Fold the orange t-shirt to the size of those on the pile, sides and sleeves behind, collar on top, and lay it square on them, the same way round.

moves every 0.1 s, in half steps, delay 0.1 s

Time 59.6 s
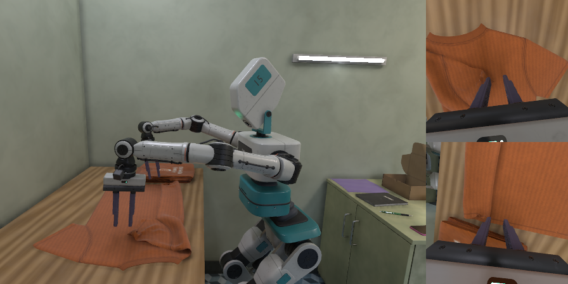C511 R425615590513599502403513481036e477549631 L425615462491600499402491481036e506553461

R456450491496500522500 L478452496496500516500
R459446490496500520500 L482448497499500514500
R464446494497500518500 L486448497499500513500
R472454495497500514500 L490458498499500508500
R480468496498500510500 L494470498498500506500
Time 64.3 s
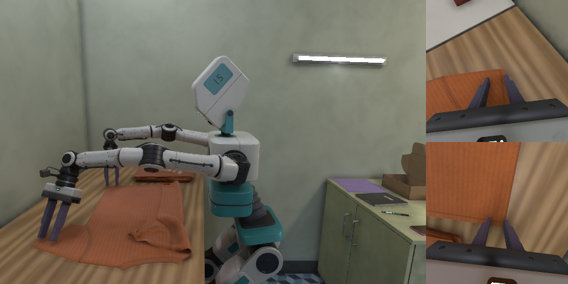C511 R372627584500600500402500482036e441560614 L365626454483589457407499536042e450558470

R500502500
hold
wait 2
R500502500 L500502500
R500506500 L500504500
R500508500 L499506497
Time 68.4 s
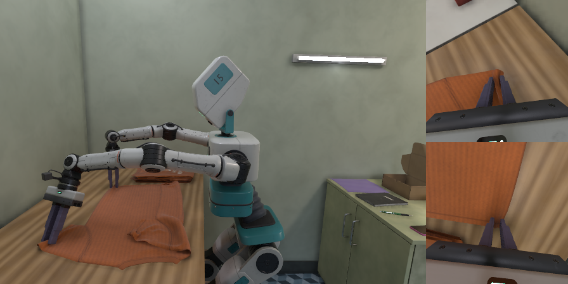C511 R374629584499600500402499481017e441559618 L367628452482588456407499537017e452557466

hold
R504508501501500498491 L503508497499500497492
R510508502501500498491 L509510495499500497492
R512510503500500500492 L510510495500500500491
L509510495500498500491
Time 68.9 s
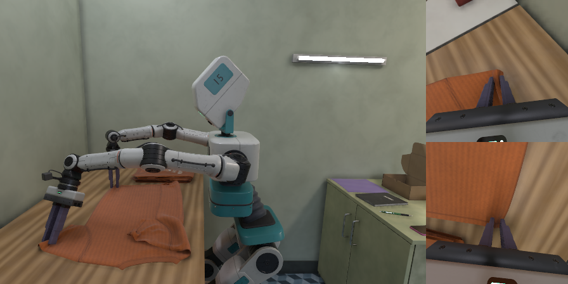C511 R375629584500600500402500481016e441558619 L368628452482588456407499537018e452557465

R499508502498500499495 L504510495501500498491
hold
hold
R500510500 L503510499499498497492
L503510499499498497495
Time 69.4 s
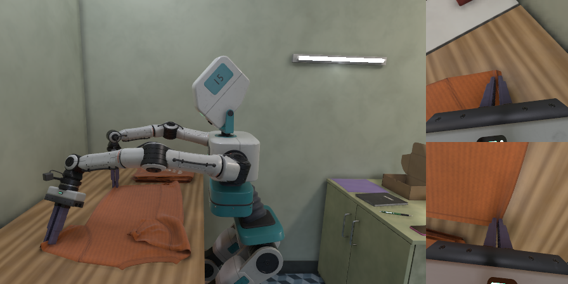C511 R376629584500600500402500481005e441558621 L368628451482588456407499537007e453556464

L501510498501500498500
hold
hold
hold
R500508500 L503504499499498497490
R500506500 L503498499
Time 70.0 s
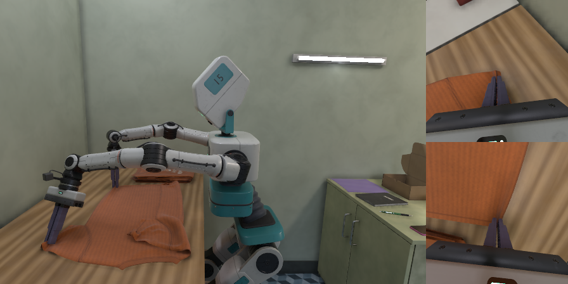C511 R376629584500600500402499481005e441558621 L368628451482588456407499537004e452556464

R500502500500500500500 L504490500498496499500
R502500501 L504482500497494501500
R502496501501500503500 L506474500497494501500
R502492501 L508470501497494501500
R504488501499500502500 L513466501497492501500e504490495
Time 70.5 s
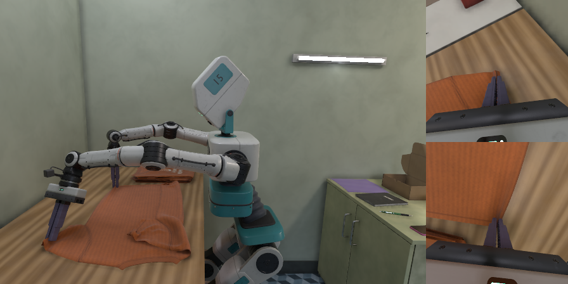C511 R376629584499600500402499481005e442557622 L369625451484588455406500533003e453554465

R504486501499500502500 L514462501496490500500e503492499
R506486500499500504500 L518460503496488500500
R508486501 L519458505496488500500
R507484503499500502500 L522456504496488500500
R508484501499500502500 L526458506496488500500
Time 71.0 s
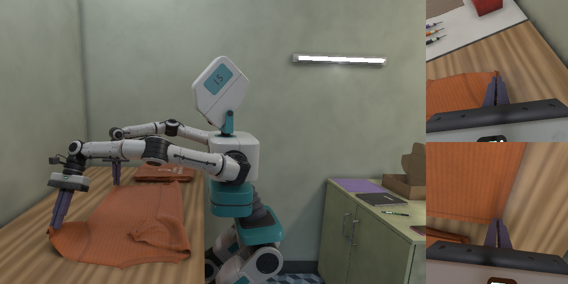C511 R377626585496600500402496481005e443554626 L373615452487586451403500525003e454550465

R510486502500500504500 L528460505496486500500
R512486503500500504500 L532460506494486498500
R512486503499500504500 L536460508494488498500
R514486503499500504500 L540462507496488500500
R516486504498500506500 L543464506496486500500
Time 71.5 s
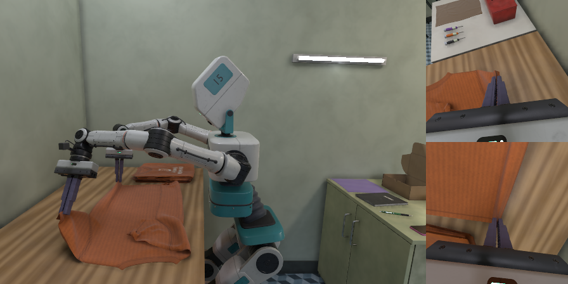C511 R380621585493600499402493481005e445551631 L382602454494583445401501513003e457543465

R516488502 L544468509496486500500
R514492501499500504500 L544472509496486499500
R514492503500500504500 L543478506496486499500e515474500
R516492504500500504500 L544480509496486499500
R516492504499500504500 L545480511498486499500
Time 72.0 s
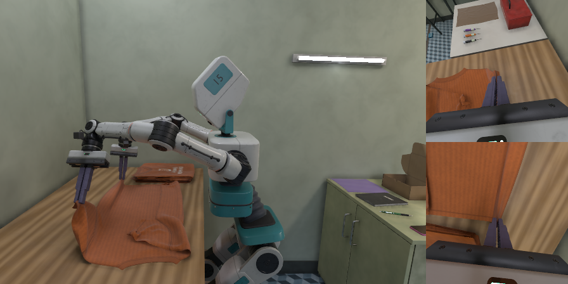C511 R385618586488599498402488481005e448547637 L394593456500581441400500500003e461536462

R514494501499500504500 L548484510498486499500
R514496501499500504500 L548486508498486499500
R514496503500500504500 L548488508498486499500
R515496506500500506500 L548490508498486499500
R516498504498500506500 L548494510499486497500
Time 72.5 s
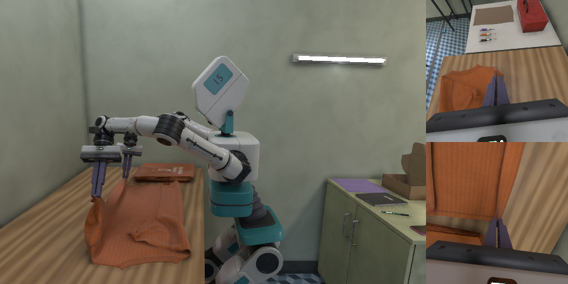C511 R389616587484599497403484482005e451545643 L407589458508579440401500487003e466532460

R516500502499500504500 L548498510501486498500
R514502501500500504500 L548504510501486498500
R514502503500500506500 L546508508502486501500
R516502504498500506500 L546512508502486501500e517494485
R516504504498500506500 L546514509503486499500
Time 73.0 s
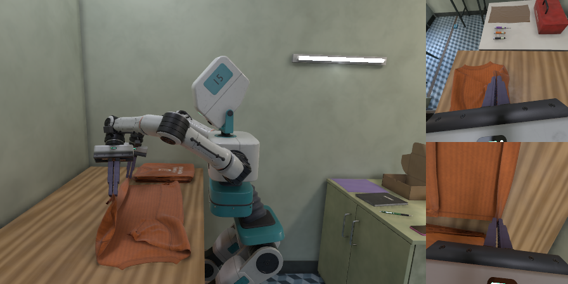C511 R393616587479598497404478482005e454544648 L420589461515579441403500475003e470530455

R516506504498500506500e511494515 L546516509503486499500
R514504501500500504500 L544518509503486499500e510510476
R514504501500500506500 L542520508504488501500
R514506503498500506500 L538522506504486501500
R513506505498500506500 L539522509504486501500
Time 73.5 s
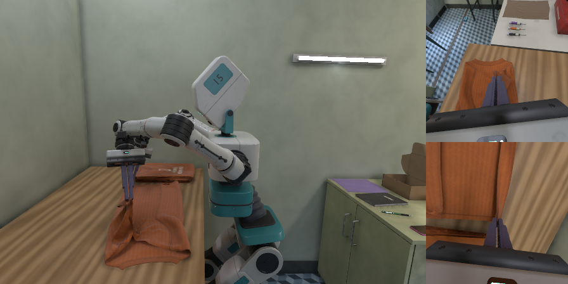C511 R397617588473596496405473482005e457543652 L432594463522581445407500464003e473531450

R512508503499500504500 L538528508504486500500
R513508501500500504500 L536532508506486500500
R512508503500500506500 L536534508506486502500
R510508502500500506500 L534534507504488501500
R510510502498500506500 L530536505504488501500
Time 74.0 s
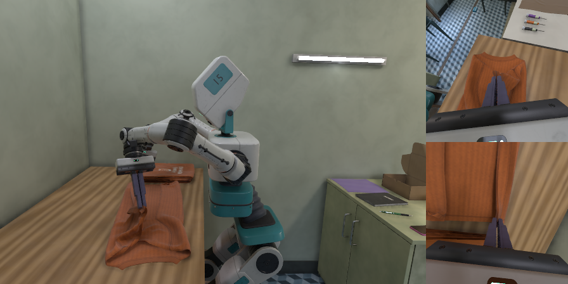C511 R400619589468595494407468483005e460543656 L443602465527583452412500452003e476534444

R507510503498500506500 L526534504506488502500
R507508503500500506500 L526532506506488502500
R508508501500500504500 L524532505503490503500e509506488
R508510501499500504500 L520532504503490503500
R506508502499500504500 L517528505504490501500
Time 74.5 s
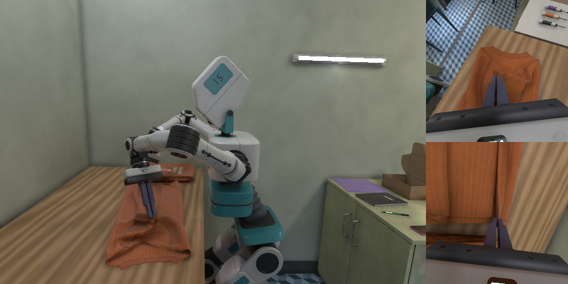C511 R403622589463593494409463483005e462544659 L450611466530586458418500443003e478537440

R504508501499500504500 L516526502504492501500
R502508501500500504500 L512524503504494501500
R504506500 L510520502504494501500
R502504501499500502500 L508518501504494501500
R502504501499500502500 L506516502501496503500
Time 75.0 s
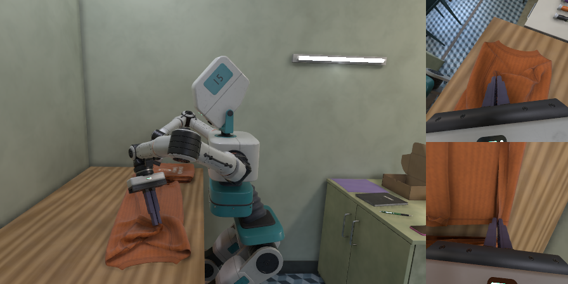C511 R404624590460591493410459483005e462545660 L454618467531587463422501437003e480540437

R502504501 L504512501499496502500
R502504501 L503508499
hold
R500500500499500502500
hold
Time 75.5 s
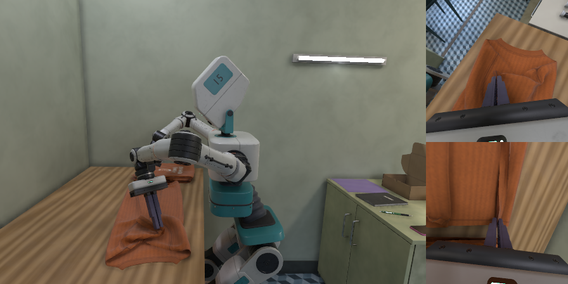C511 R405625590459591493410459483005e463546661 L455621467531588464424500435003e480541436

hold
hold
L503500503504500501500
R502498501 L505498504505500504500
R504498501499500502500 L509496506506500507500
R506498502 L510494508508498507500
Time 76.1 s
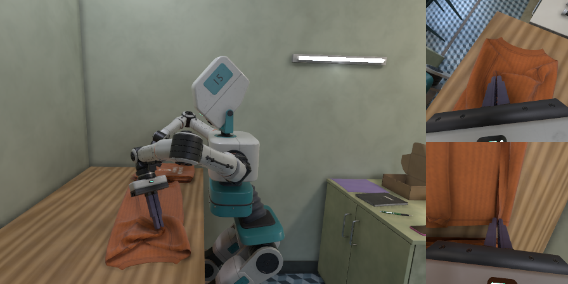C511 R405625590459591492411458483005e463546661 L456621468530589466424500435003e482542435

R506498502501500503500 L512492509510498506500
R506498500500500504500 L512494509510500506500
R506498500 L510494508508500507500
R506498502499500502500 L510494508508500507500
R506500502 L509496506507500505500
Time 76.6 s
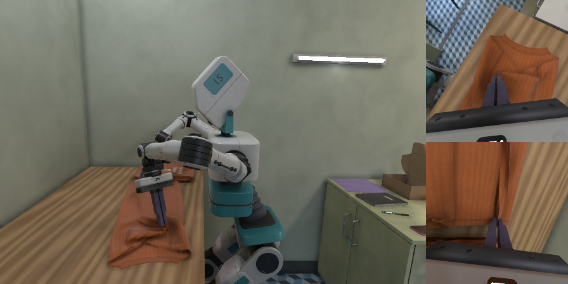C511 R406624590456590492412456483004e464546663 L458619470524593473424501435003e488543430

R504500501499500502500 L507496503505500504500
hold
hold
hold
hold
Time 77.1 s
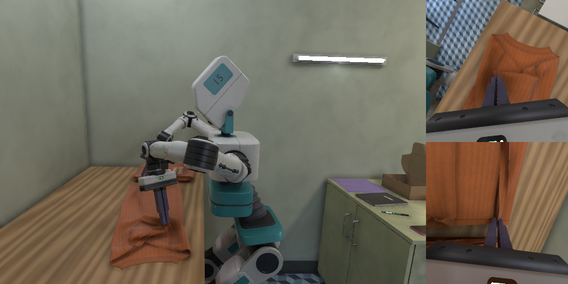C511 R407624590455589492412455484004e465546663 L460618471520595477424500435003e492544427

R500500500500500500525 L500500500500500500531
hold
hold
hold
hold
hold
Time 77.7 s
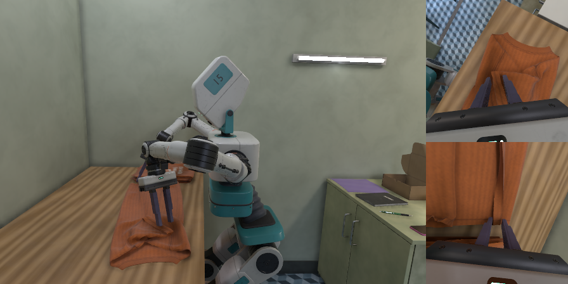C511 R407624590455589492412455484030e465546663 L460618471520595477424500435034e492544427

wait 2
R504500500501500498500 L501500503
R508500501501500496500 L505502504501500503500
R512498503500500494500e503490497 L510502508505500504500
R516498504502500490500 L513502511507500505500
R520498504503500488500 L516502513507500505500
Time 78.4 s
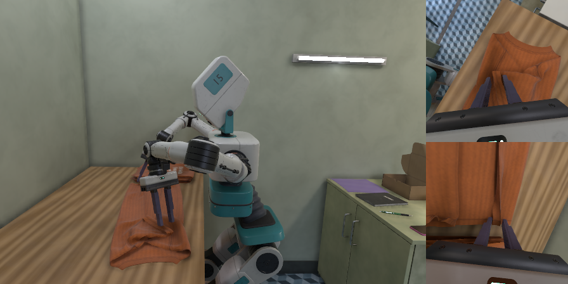C511 R409624591458590492411457483029e465545663 L461618472519596478424500435034e493545426

R525500503503500486500 L518502516508500507500
R528496505501500486500 L518498516508498507500
R531492504502500484500 L518496516508498507500e523506490
R529488503504502480500 L517492517510498508500e529506488
R530482501504504480500 L518486516510496508500
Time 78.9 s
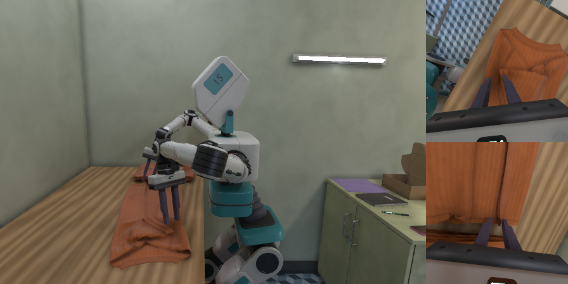C511 R416623592470595494406470483029e466544663 L466618476512598485425499434034e499547423

R528474500504506480500 L514480514510494508500
R523468501504508480500 L508474514510492508500
R517460494503512482500 L499466513508488507500
R515448489502518484500 L491456512506482507500
R511440487501522486500 L482450512507478505500
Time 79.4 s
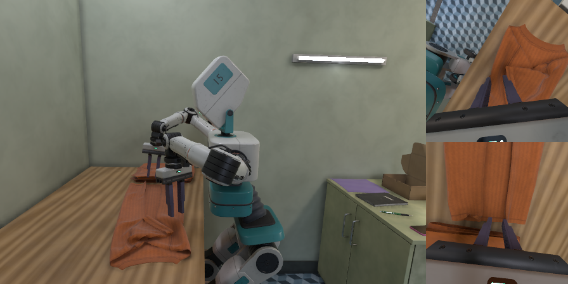C511 R422615591488599498401488489029e464540659 L468612480505600494429499429034e506549420

R508438484501520487500e499468470 L477444510507478505500
R508444486500516489500 L476448508505482504500
R504456489501514492500 L481460505503488503500
R501472492 L488476504501494503500e502482507
R501490496501502498500 L496490500
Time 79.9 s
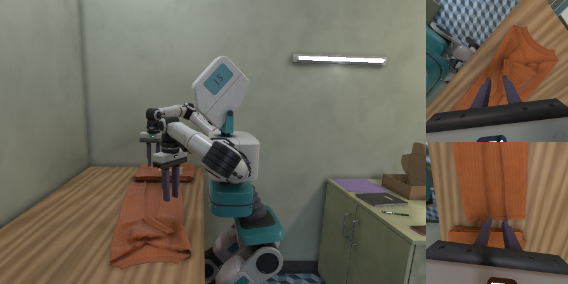C511 R425601588499600500400499505029e464533652 L463599482501600500442500418034e505545422

L498498499
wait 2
R500500500
hold
L502502501
hold
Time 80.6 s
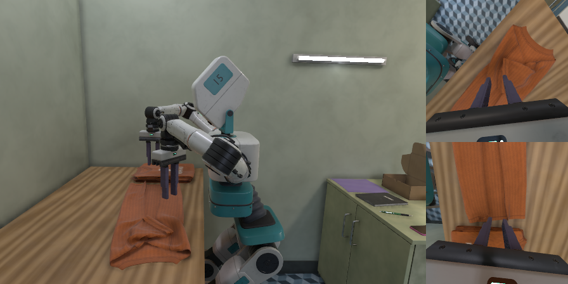C511 R425598587500600500400500507029e464532651 L462597482500600500443500418034e506543423

hold
hold
B495500500
B483500500
B467500500
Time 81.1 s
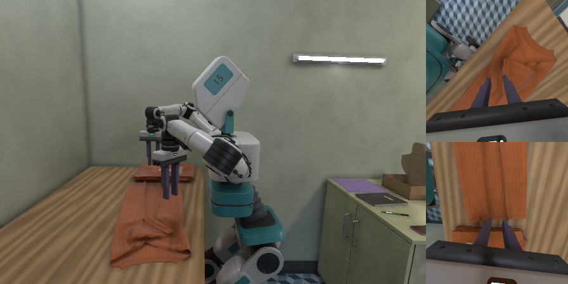C511 R426599587500600500400500507029e464532651 L464598482500600500443500418034e506544423

B456500499
B452500499
B458500500
B471500500
B488500500
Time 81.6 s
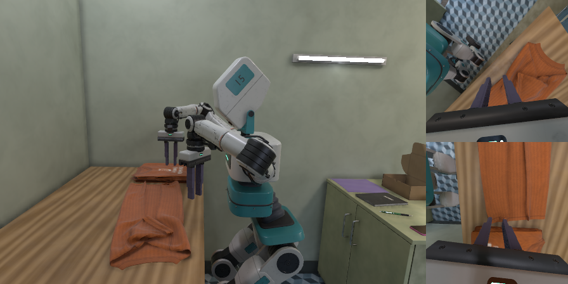C511 R448598588500600500400500507029e486532653 L485597484500600500443500418034e528544424

B499500504
B503500513
B502500523
B500500532
R501500498 L501500498500498500500 B499500540
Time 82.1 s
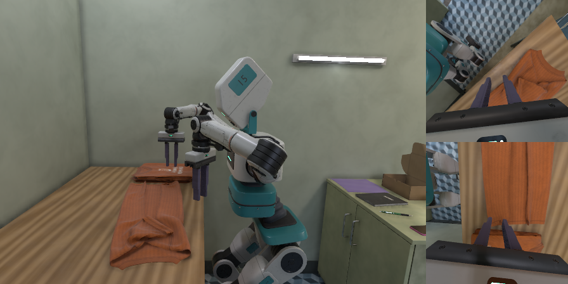C511 R449598583500600500400500502029e485532650 L491597480500600500447500415034e536543423

B499500548
R499500497 L501500498 B500500555
B500500561
B500500567
L502500501 B500500572
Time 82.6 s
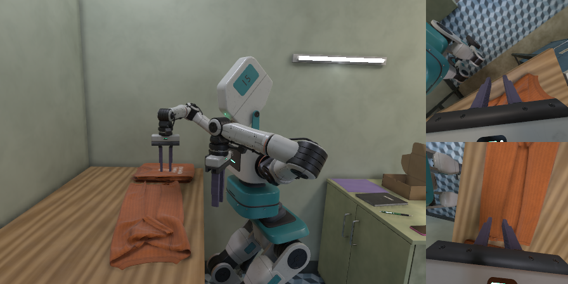C511 R445598560500600500402500482029e468532634 L508597468500600500467500406034e562544421

B500500576
B500500578
B500500579
B500500580
B500500579
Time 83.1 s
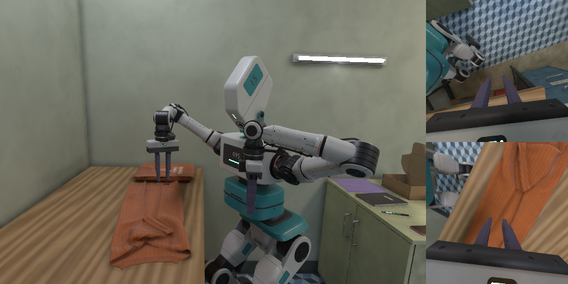C511 R448598530500600500410500456029e449532605 L532597458500600500493500400034e600544428

B500500578
B500500575
B500500571
B500500565
B500500560
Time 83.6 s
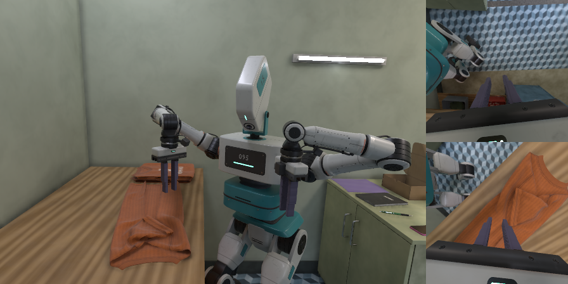C511 R461598497500600500428500430029e439532571 L564597455500600500525500403034e635544446

B500500553
B500500546
B500500538
B500500530
R499500502 B500500520
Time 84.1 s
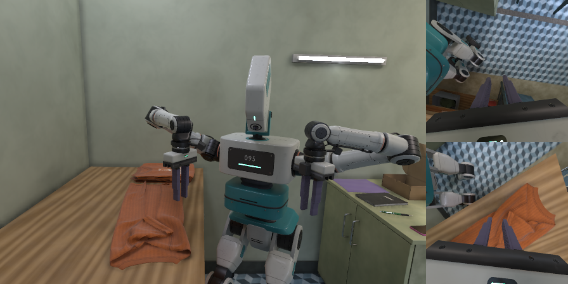C511 R473598480500600500442500419029e438532548 L582597458500600500542500409034e654544463

L498500499 B500500511
R497500501 B503500503
B514500500
B530500500
B544500501
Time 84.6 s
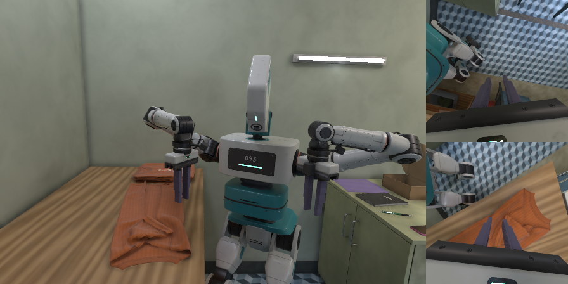C511 R473598475500600500444500417029e437532542 L583597455500600500544500410034e657544464

B551500500
B551500500
B545500500
B533500501
B517500500
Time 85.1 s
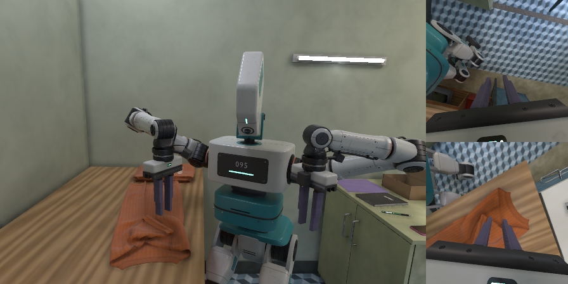C511 R461599451500600500444500417029e425532519 L571597432500600500544500410034e645544442

B504500498
B498500494
B498500487
B500500480
L498500499 B501500474
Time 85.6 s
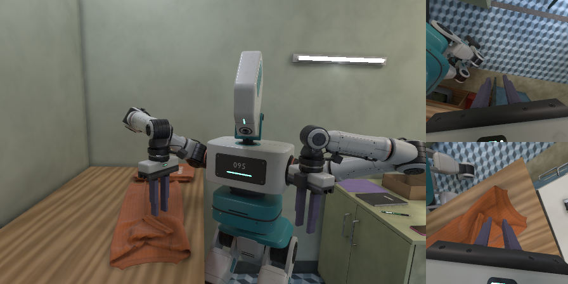C511 R458598452500600500442500418029e423532517 L567597429500600500542500409034e642544436

B501500468
R499500502 B500500462
R499500502500502500500 L498500499500502500500 B500500456
B500500450
B500500445
